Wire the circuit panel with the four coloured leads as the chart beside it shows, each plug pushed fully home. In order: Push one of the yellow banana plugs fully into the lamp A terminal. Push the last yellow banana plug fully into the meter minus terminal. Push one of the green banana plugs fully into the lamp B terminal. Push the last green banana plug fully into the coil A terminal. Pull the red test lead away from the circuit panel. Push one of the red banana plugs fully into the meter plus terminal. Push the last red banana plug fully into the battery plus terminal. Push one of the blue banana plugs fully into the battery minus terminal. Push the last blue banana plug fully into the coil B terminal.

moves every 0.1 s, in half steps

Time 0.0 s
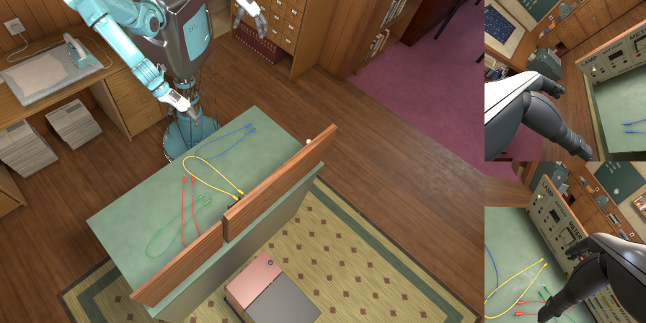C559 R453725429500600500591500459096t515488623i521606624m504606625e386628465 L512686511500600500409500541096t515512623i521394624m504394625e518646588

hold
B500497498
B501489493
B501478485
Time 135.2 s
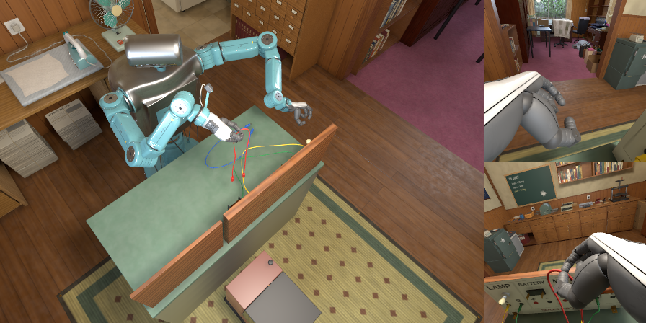C559 R508711403571562534543500410000t518538606i520550608m506545565e417737394 L590785478552571453432501426015t517474607i517432608m506457575e537733550

hold
hold
hold
R494500501
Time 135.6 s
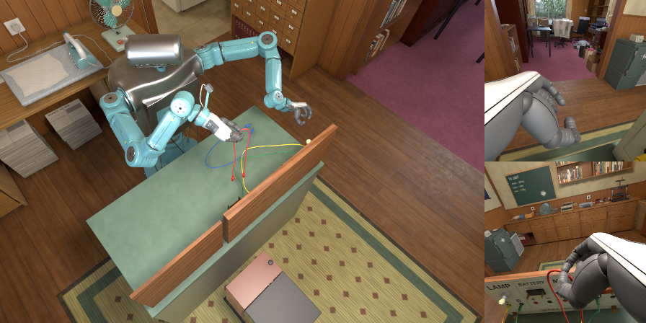C559 R508711403571562534543500410000t518538606i520550608m506545565e417737394 L590785478552571453432501426015t517474607i517432608m506457575e537733550

R483500503500504500500
R460500506500508498500
R437500509500512498500
R418506511502516498500t500504498
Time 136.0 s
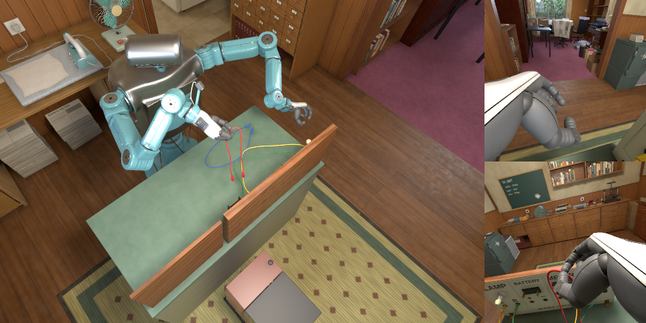C559 R498711405574560529536500407000t518538606i520550608m506545565e414739391 L590785478552571453432501426015t517474607i517432608m506457575e537733550

R408510511503520497500t500505498i501495497m500500499e443502471
R402518508501520496500t500505497i501494496e423490467
R401526503500518498500t500506497m500500498e421498469
R406538498502516500500t500507496i500493495e430514475
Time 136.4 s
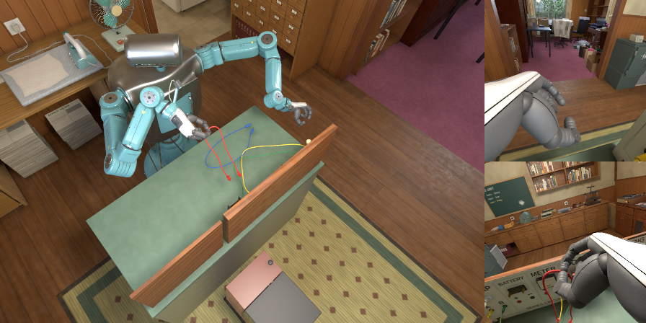C559 R477715406580558518523499403000t519538606i522550608m506545563e399739385 L590785478552571453432501426015t517474607i517432608m506457575e537732550

R411544493502514500500t499508496
R413548486502512502500
R415550478502512502500
R418550470500510502500m500501500
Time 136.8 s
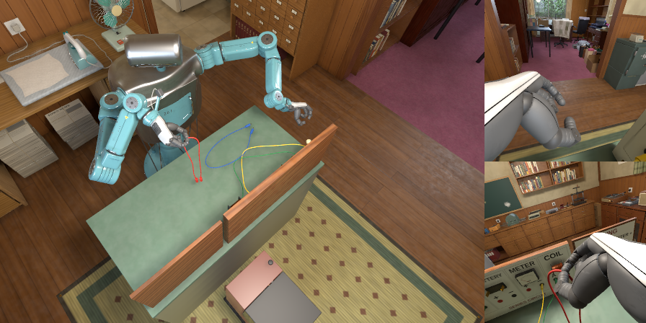C559 R459725402581558511513500401000t518539606i519550608m506545563e384746381 L590785478552571453432501426015t517474607i517432608m506457575e537733550

R422546463499508504500
R424542453501506506500
R425540447501506506500
R428538444499506506500e364522532
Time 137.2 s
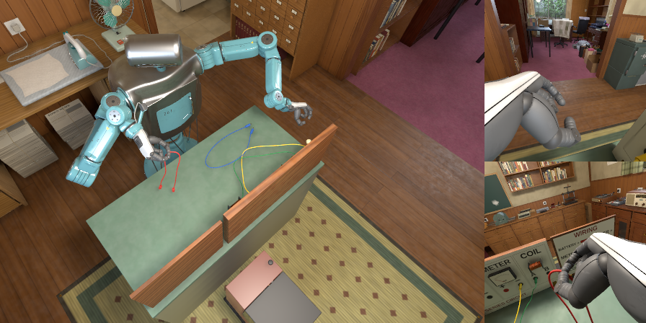C559 R443735391580560507508500400000t518539606i519550608m506545563e361754383 L590785478552571453432501426015t517474607i517432608m506457575e537733550

R432536443499506504500
R445530451501504504500
R459526463501502504500
R468524469499502504500t500506497e441502537
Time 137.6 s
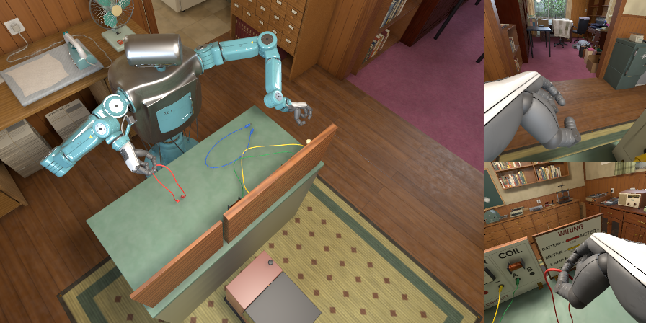C559 R432741382578562505506500400000t518539606i519550608m506545563e335753393 L590785478552571453432501426015t517474607i517432608m506457575e537732550

R466526468499502504500t500504498i501496497e479544522
R454538455499504506500t500503499i501496498m500499501e502590519
R444550445499506506500
R441558442501506506500t500504498i501495497
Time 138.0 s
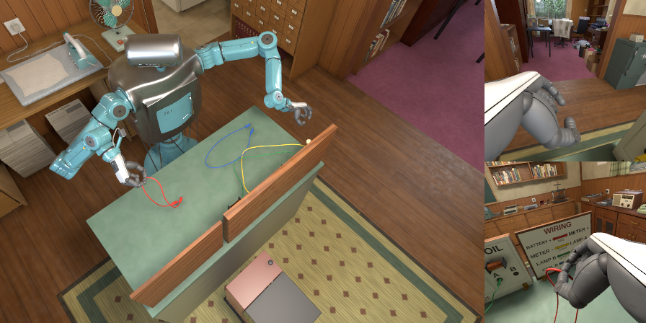C559 R422749372576565503504500400000t518538607i520550608m506544564e334769398 L590785478552571453432501426015t517474607i517432608m506457575e537732550

R440562444500506508500t500505497
R444566447500504508500t500506497i501494496
R447570450500504508500i501493495m500501499
R451574451500504508500t500507496
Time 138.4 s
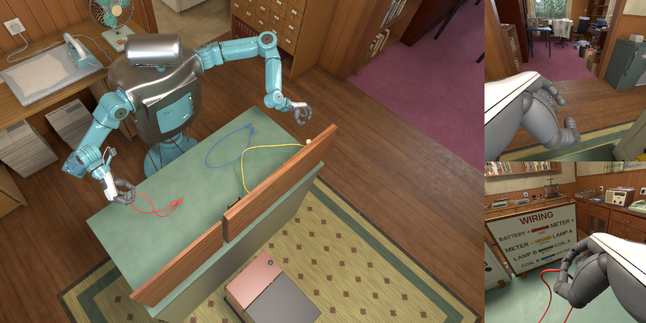C559 R410764361572569501501500400000t519538606i520550608m506545563e334786408 L590785478552571453432501426015t517474607i517432608m506457575e537732550

R455576454498504508500t499508496
R458578458498504508500
R459580461500504508500
R463584463500504508500
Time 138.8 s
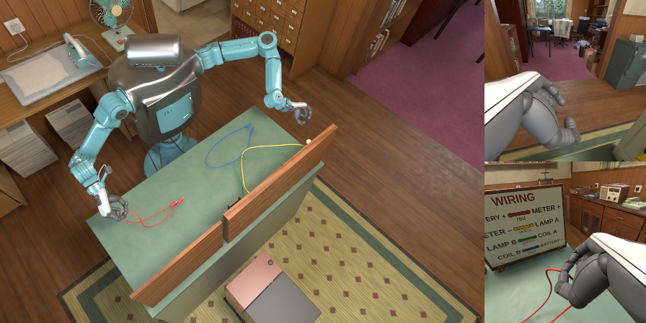C559 R401781352569573499499500400000t518539606i519550608m506545563e333795418 L590785478552571453432501426015t517474607i517432608m506457575e537732550

R469586465
R472588467501502506500
R473590472500502508500
R475592474
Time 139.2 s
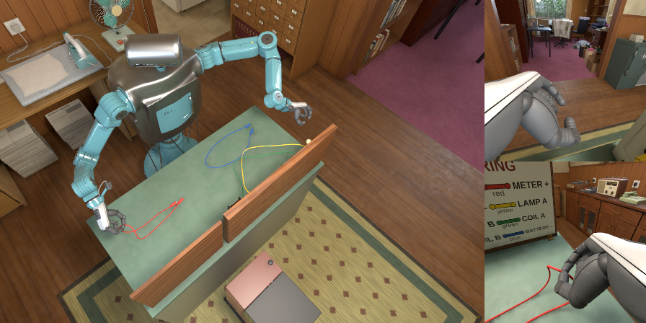C559 R394800345565576499498500400000t518539606i519550608m506545563e334800426 L590785478552571453432501426015t517474607i517432608m506457575e537732550

R478588477499502506500
R484582480
R487572485499502504500
R488558487501500504500t500506497
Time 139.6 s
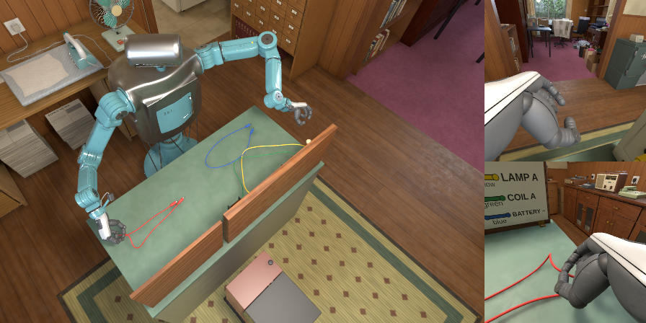C559 R391817341563578498497500400000t518539606i519550608m506545563e335804430 L590785478552571453432501426015t517474607i517432608m506457575e537732550

R491544492501500504500t500505497i501494496
R495526495t500503499i501496498
R498514498m500499501
Rm500499502
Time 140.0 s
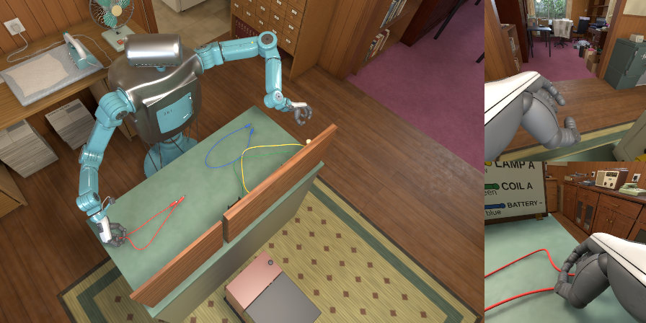C559 R390822340562579498497500400000t518538607i520550608m506545563e336804431 L590785478552571453432501426015t517474607i517432608m506457575e537732550

hold
R500500500
Rm500500501
hold
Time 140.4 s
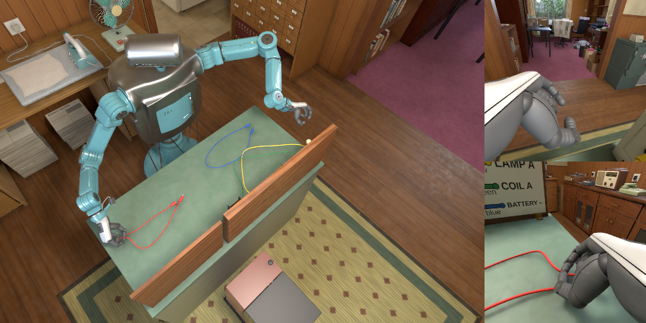C559 R390822340562579498497500400000t518538607i520550608m506544565e336804431 L590785478552571453432501426015t517474607i517432608m506457575e537732550

hold
hold
hold
hold
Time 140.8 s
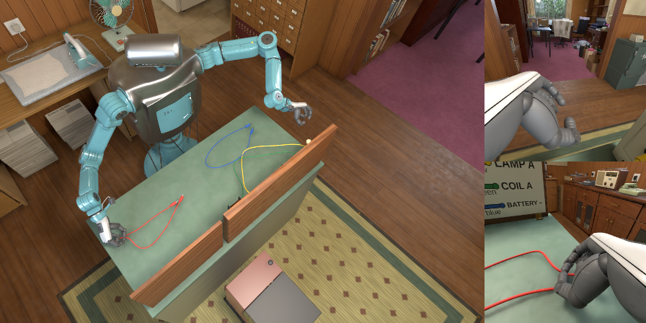C559 R390822340562579498497500400000t518538607i520550608m506544565e336804431 L590785478552571453432501426015t517474607i517432608m506457575e537732550

hold
hold
Rt499499499i499502499m500500503
Rt499492501i498512500m500500506
Rt499488500i498517500m500498506
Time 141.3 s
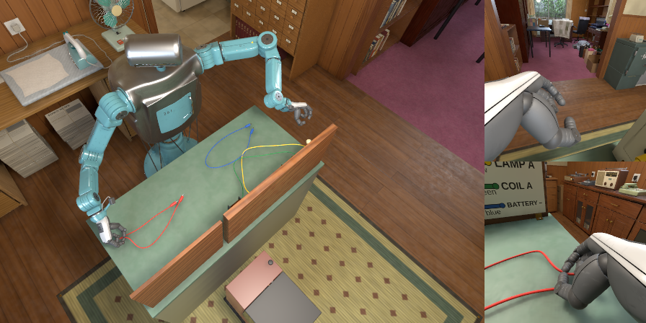C559 R390822340562579498497500400000t518536606i519554608m506544568e336804431 L590785478552571453432501426015t517474607i517432608m506457575e537732550

Rt499489500i498515499m500499505
Rt500494500i499508500m500499504
Rt500498500m500501504
Rm500501503
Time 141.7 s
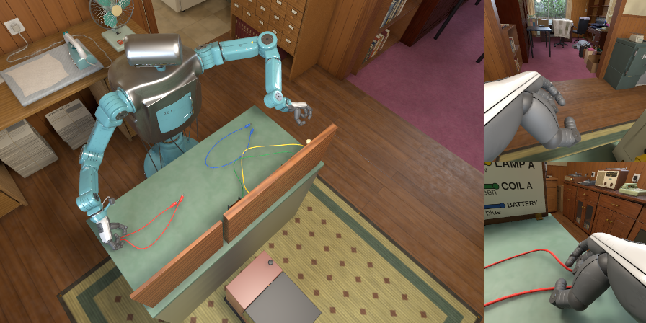C559 R390822340562579498497500400014t517526607i517568608m506543574e336804431 L590785478552571453432501426015t517474607i517432608m506457575e537732550

Rm500501502
Rm500501500
Rm500500499
hold
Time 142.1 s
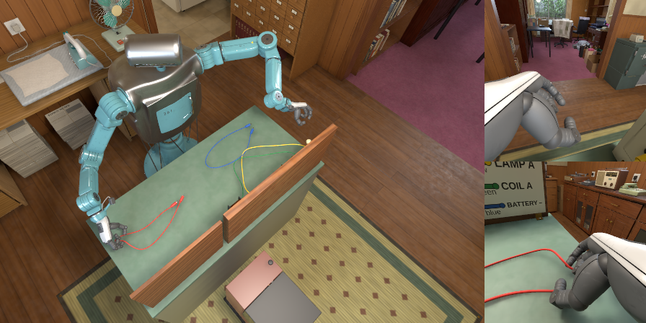C559 R390822340562579498497500400015t517526607i517568608m506544575e336804431 L590785478552571453432501426015t517474607i517432608m506457575e537732550

R500498500
R500492500
R502480502500496500500
R508458512500488500500
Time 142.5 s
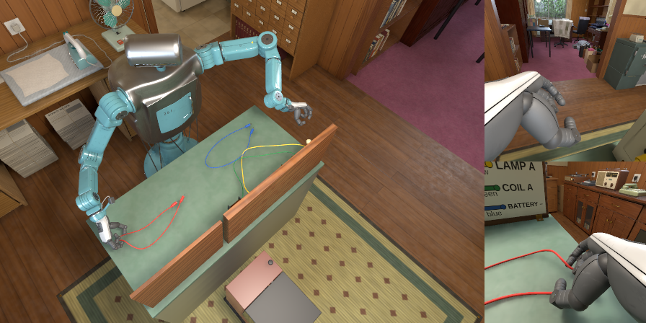C559 R390820340562579499498500400015t517526607i517568608m506544575e335804431 L590785478552571453432501426015t517474607i517432608m506457575e537732550

R516442520498480498500
R533440527499470496500
R546450532501464496500
R554460534503460497500
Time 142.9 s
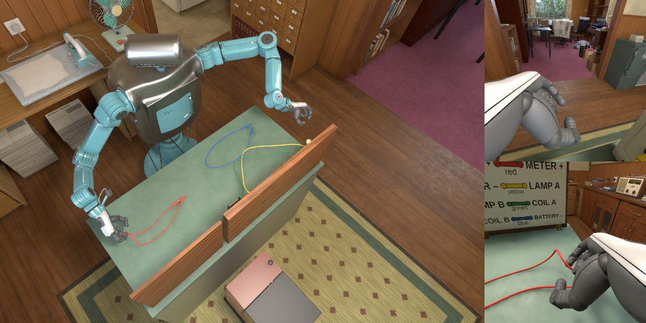C559 R396808346562578511518500402015t517526607i517568608m506544575e333799426 L590785478552571453432501426015t517474607i517432608m506457575e537732550

R558468535501460496500
R558476535501460496500
R560480537503460495500
R560486535503460495500
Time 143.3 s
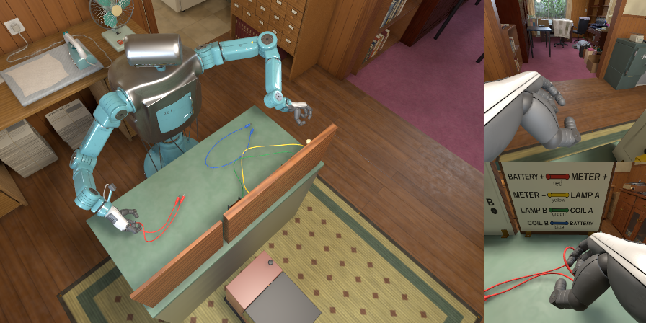C559 R409802355558576530546500411015t517526607i517568608m506544575e334796418 L590785478552571453432501426015t517474607i517432608m506457575e537732550

R560492535503460497500
R560498535503462497500
R560504537503462497500
R562510538503460497500
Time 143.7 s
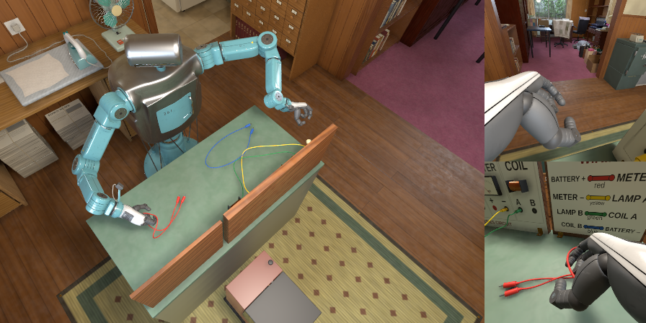C559 R421802363549574547570500428015t517526607i517568608m506544575e340794411 L590785478552571453432501426015t517474607i517432608m506457575e537732550

R562516538503460497500
R560522535503462497500
R558528537503462497500
R553536538502462498500
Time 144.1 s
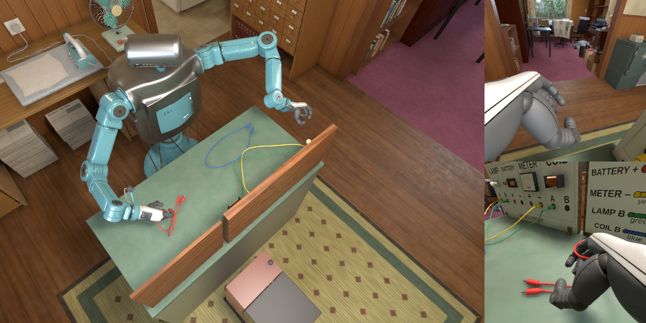C559 R433806372534571561587500451015t517526607i517568608m506544575e351795405 L590785478552571453432501426015t517474607i517432608m506457575e537732550

R547544537504462499500
R536548530504468499500
R524546523502474498500
R511532515500484500500
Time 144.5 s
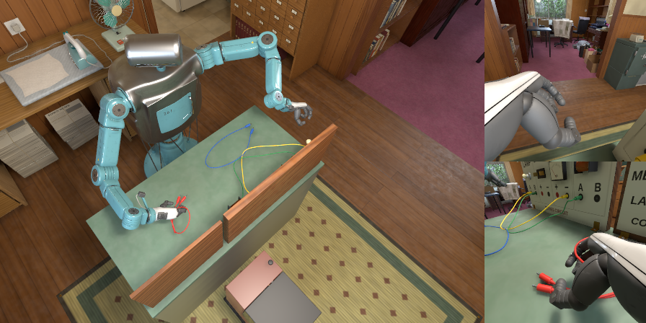C559 R441816379519569570597500474015t517526607i517568608m506544575e362797403 L590785478552571453432501426015t517474607i517432608m506457575e537732550

R505518507500492500500
hold
hold
R500500500
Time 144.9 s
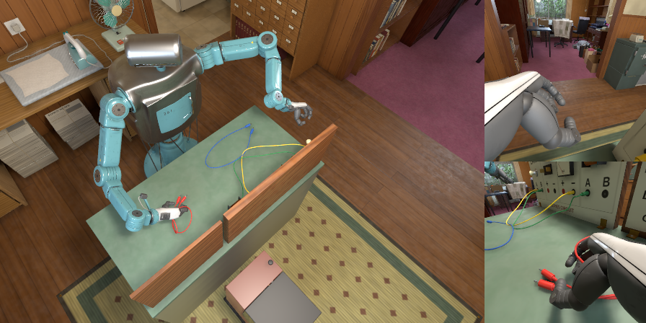C559 R441818380516569570598500478015t517526607i517568608m506544575e364797403 L590785478552571453432501426015t517474607i517432608m506457575e537732550

hold
hold
hold
R498494498498502500500
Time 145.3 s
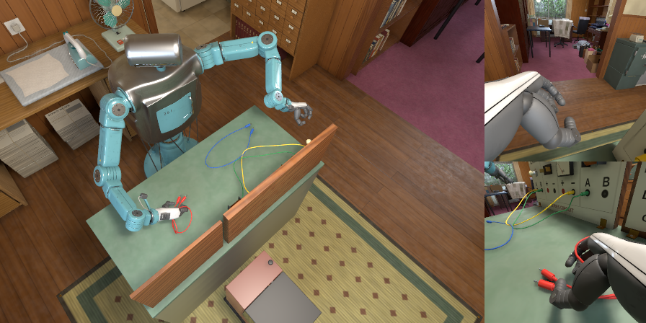C559 R441818380516569570597500478015t517526607i517568608m506544575e364797403 L590785478552571453432501426015t517474607i517432608m506457575e537732550

R493488492498502502500
R484472480491506502500
R473456466487512503500
R459448452480516506500
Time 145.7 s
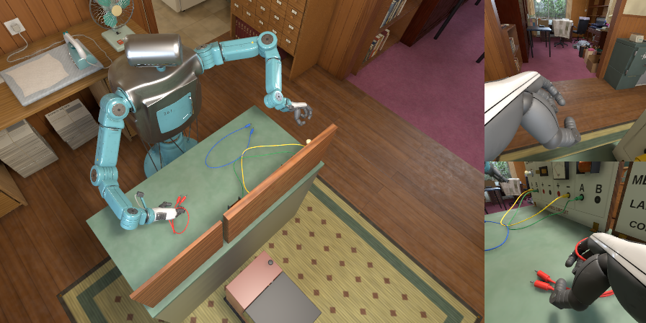C559 R438813376518574565596500473015t517526607i517568608m506544575e360795401 L590785478552571453432501426015t517474607i517432608m506457575e537732550

R450448444476520509500
R445460441473522511500
R441474442473522511500
R438490444473522513500
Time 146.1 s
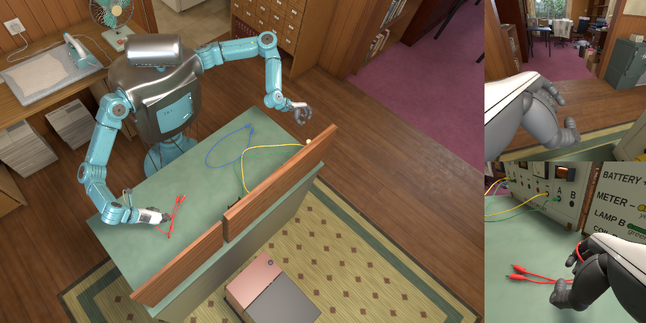C559 R427804363522586547591500458015t517526607i517568608m506544575e350788400 L590785478552571453432501426015t517474607i517432608m506457575e537732550

R436502445472522515500
R436514444472522515500
R436526444474522515500
R437536448478522516500
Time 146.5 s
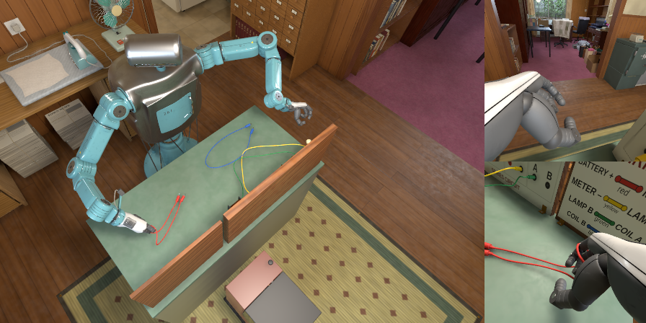C559 R413807350518595526583500444015t517526607i517568608m506544575e340784402 L590785478552571453432501426015t517474607i517432608m506457575e537732550

R443540453480518516500e478504518
R453538461483514513500
R463534472488512510500
R477524483492508507500
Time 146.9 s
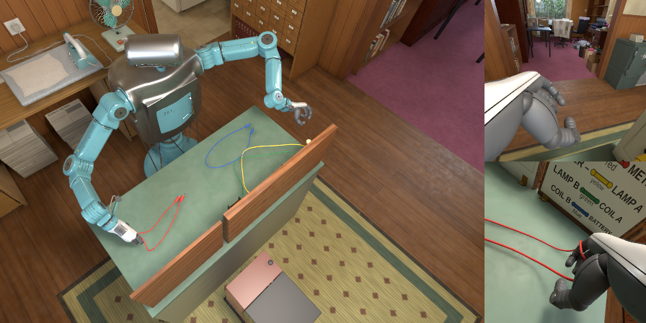C559 R402815341511599512576500435015t517526607i517568608m506544575e337785405 L590785478552571453432501426015t517474607i517432608m506457575e537732550

R490512492
R497504497
R498502500500500502500
hold
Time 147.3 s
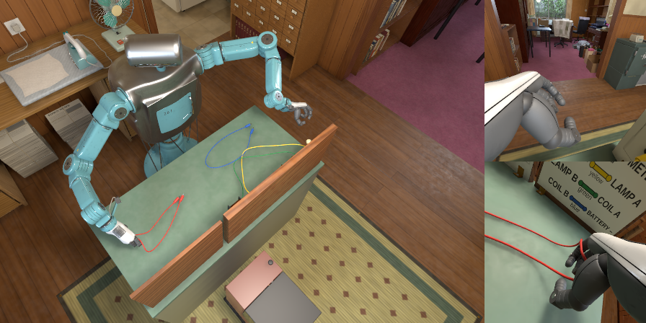C559 R401817340509599511575500434015t517526607i517568608m506544575e336785406 L590785478552571453432501426015t517474607i517432608m506457575e537732550

hold
hold
R498500500500496500500
R495500497500492500500
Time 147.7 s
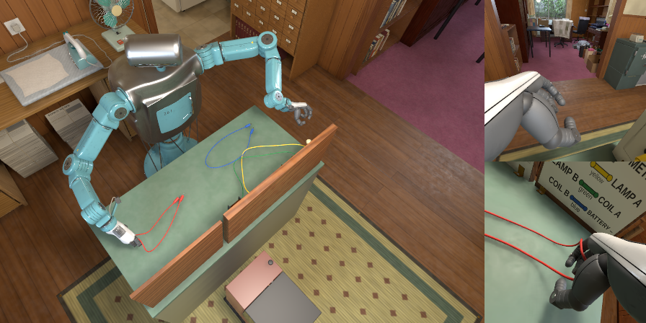C559 R400817340509599511575500434015t517526607i517568608m506544575e336785406 L590785478552571453432501426015t517474607i517432608m506457575e537732550

R485500495500482500500
R477498495500472500500
R471500494500466500500
R471502494500464500500
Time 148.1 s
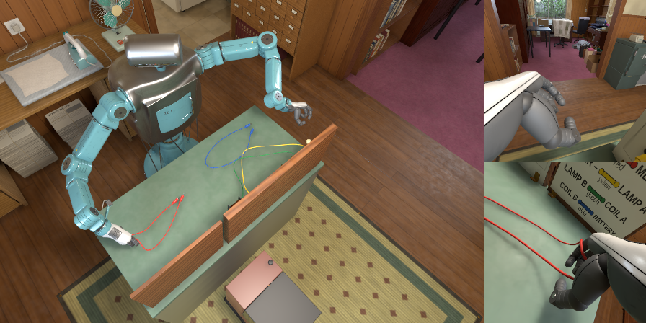C559 R396817339507599512586500449015t517526607i517568608m506544575e336783404 L590785478552571453432501426015t517474607i517432608m506457575e537732550

R471500492500464500500
R469498491500464500500
R471498494500466500500
R475500495500468500500
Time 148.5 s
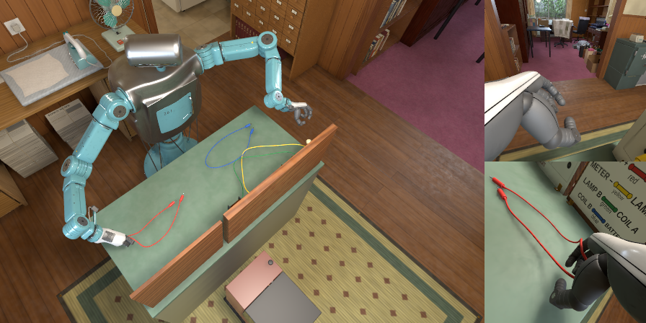C559 R389817337504599513596500473015t517526607i517568608m506544575e339779400 L590785478552571453432501426015t517474607i517432608m506457575e537732550

R480502496500476500500
R488500497500486500500
hold
hold
